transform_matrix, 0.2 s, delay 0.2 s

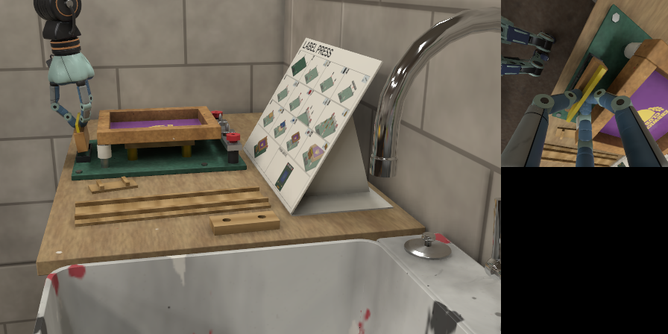R 282 149 94, 10 4 -99, 100 0 10, 1, tips 0 -12 146, 6 5 144, -4 4 145. Base. Camera 379 -1162 391, 21 93 -30, 98 -21 1
matrix: 0.000 0.995 0.096 0.282 0.999 -0.005 0.045 0.149 0.045 0.096 -0.994 0.094; gripper: 0.001; thumb: 0.000 -0.012 0.146; index: 0.006 0.005 0.144; middle: -0.004 0.004 0.145
base: 0.000 0.000 0.000

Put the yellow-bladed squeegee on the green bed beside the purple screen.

matrix: 0.000 0.996 0.089 0.283 0.998 -0.006 0.067 0.145 0.067 0.088 -0.994 0.088; gripper: 0.010; thumb: 0.000 0.006 0.136; index: -0.013 -0.008 0.130; middle: 0.016 -0.009 0.129
